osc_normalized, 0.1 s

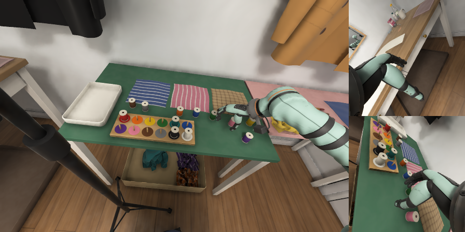R 467 -362 91, 0 0 -100, 92 38 1, 49, tips 12 9 105, 18 70 105, 4 70 106. L 432 528 167, 0 -1 -100, -71 -70 0, 81, tips 13 10 103, 18 -89 104, 3 -89 105. Base. Head -20 32. Camera 240 -30 486, 59 -29 -75, -32 -94 11

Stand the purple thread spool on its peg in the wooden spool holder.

[-0.052, -0.106, -0.008, 0.000, 0.000, 0.000, -0.21, 0.000, 0.000, 0.000, 0.000, 0.000, 0.000, 0.000, 0.000, 0.000, 0.000, 0.000, 0.000, 0.000, 0.000, 0.000, -1.00, 0.000, 0.000, 0.000, 0.000, 0.000, 0.000, 0.000, 0.000, 0.000, 0.000, 0.000, 0.000, 0.000, 0.000]
